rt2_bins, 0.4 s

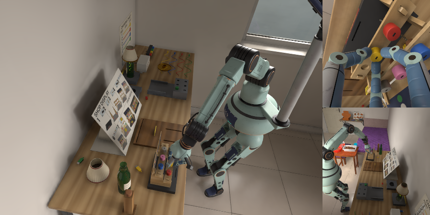R 538 309 101, 27 -10 -96, 88 -37 29, 19, tips 0 -17 147, 15 9 146, -15 8 146. Base. Camera 793 870 971, -22 -72 -66, -97 22 9

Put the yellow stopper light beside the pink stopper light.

0 128 128 128 128 128 128 195 128 119 129 136 133 129 120 133 129 128 128 128
